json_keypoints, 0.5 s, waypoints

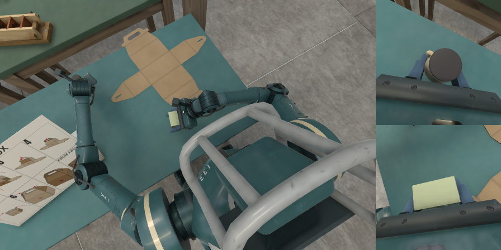R 361 81 75, 17 70 -69, 97 -25 -2, 60. L 701 358 76, 64 21 -74, 31 -95 1, 47. Base. Camera 123 88 833, 25 -8 -96, -44 -90 -4
{"right": {"points": [341.4, -3.7, 158.4, 322.6, 90.5, 76.1, 400.1, 70.6, 74.5]}, "left": {"points": [624.4, 332.9, 164.6, 711.9, 325.7, 76.2, 690.8, 389.6, 75.7]}, "base": [0.0, 0.0, 0.000]}

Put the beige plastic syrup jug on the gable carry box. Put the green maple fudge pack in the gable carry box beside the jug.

{"right": {"points": [474.8, -52.0, 178.4, 514.2, 33.0, 95.6, 561.4, -19.0, 94.5]}, "left": {"points": [603.6, 243.3, 183.9, 676.2, 197.5, 95.2, 688.8, 253.8, 95.2]}, "base": [-0.1, -0.2, 0.000]}
